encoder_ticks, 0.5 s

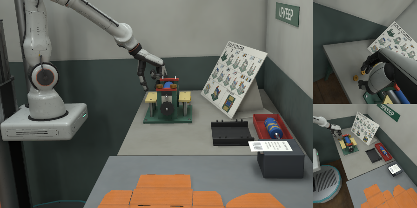R joints -27 -4 132 -8 18 -2, 490 242 85, 0 -2 -100, 89 46 -1, 36, tips 21 38 176, 34 94 178, 9 95 177, -14 57 94, -30 55 84. Torso joints 441. Base. Camera 669 -1569 532, -9 96 -28, 100 8 -5
1736,1999,3548,1960,2258,2025,36,21,38,176,34,94,178,9,95,177,-14,57,94,-30,55,84,441,0,0,2048

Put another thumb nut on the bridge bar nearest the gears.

1773,2058,3562,2439,2211,1456,36,21,39,177,34,94,178,9,95,177,-14,57,94,-30,56,84,441,0,0,2048
